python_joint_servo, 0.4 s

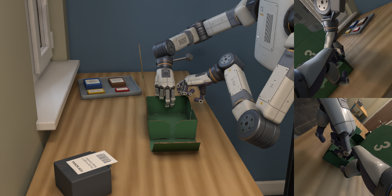R joints 52 49 -71 108 86 -56 -41, 444 -105 43, 2 2 -100, 3 100 2, 3, tips 16 37 121, 25 55 124, 6 56 123, -10 44 55, -22 42 51. L joints 28 13 -78 124 -15 -89 60, 369 -91 64, 26 -12 -96, -89 35 -28, 25, tips 17 -19 106, 17 -75 106, 7 -43 74, -10 -40 66, -21 -39 60. Torso joints 740. Base. Camera 620 1270 579, -6 -94 -35, -100 7 0
right.servo_j([0.900, 0.847, -1.233, 1.882, 1.508, -0.978, -0.712])
right.gripper.move(0.003)
right.move_thumb(0.016, 0.037, 0.121)
right.move_index(0.025, 0.055, 0.124)
right.move_middle(0.006, 0.056, 0.123)
right.move_ring(-0.010, 0.044, 0.055)
right.move_little(-0.022, 0.042, 0.051)
left.servo_j([0.489, 0.223, -1.364, 2.162, -0.267, -1.545, 1.043])
left.gripper.move(0.025)
left.move_thumb(0.017, -0.019, 0.106)
left.move_index(0.017, -0.075, 0.106)
left.move_middle(0.007, -0.043, 0.074)
left.move_ring(-0.010, -0.040, 0.066)
left.move_little(-0.021, -0.039, 0.060)
torso.move(0.740)
base.move(0.000, 0.000, 0.000)

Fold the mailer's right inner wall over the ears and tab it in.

right.servo_j([0.895, 0.840, -1.241, 1.871, 1.501, -0.980, -0.711])
right.gripper.move(0.000)
right.move_thumb(0.019, 0.063, 0.109)
right.move_index(0.020, 0.040, 0.117)
right.move_middle(0.005, 0.044, 0.116)
right.move_ring(-0.010, 0.043, 0.056)
right.move_little(-0.022, 0.042, 0.052)
left.servo_j([0.487, 0.226, -1.361, 2.145, -0.249, -1.538, 1.042])
left.gripper.move(0.024)
left.move_thumb(0.016, -0.020, 0.106)
left.move_index(0.016, -0.074, 0.114)
left.move_middle(0.007, -0.044, 0.073)
left.move_ring(-0.010, -0.041, 0.065)
left.move_little(-0.021, -0.039, 0.059)
torso.move(0.738)
